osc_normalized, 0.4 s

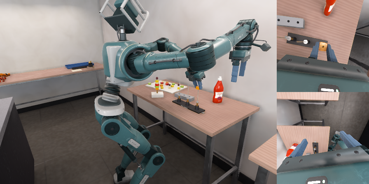R 468 -408 306, 0 0 -100, -87 -50 0, 110. L 472 -122 170, 41 12 -90, 27 -96 0, 25. Base. Camera -161 -979 518, 24 91 -34, 96 -28 -6

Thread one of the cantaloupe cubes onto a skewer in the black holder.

[0.000, 0.000, 0.000, 0.000, 0.000, 0.000, -1.00, -0.003, -0.001, -0.157, 0.000, 0.000, 0.000, 0.58, 0.000, 0.000, 0.000]
